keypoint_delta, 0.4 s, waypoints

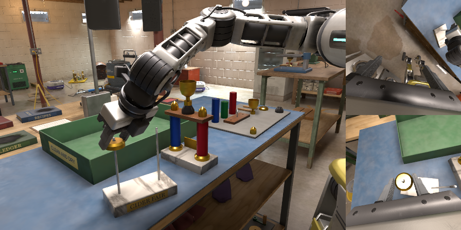R -139 223 532, -48 77 43, 66 0 75, 46. L -34 -17 238, 0 100 0, 19 0 98, 110. Base. Camera 1245, -1 30 95, 100 3 0

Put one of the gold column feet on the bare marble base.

R500574501507499507494500492 L500500500 B500500500
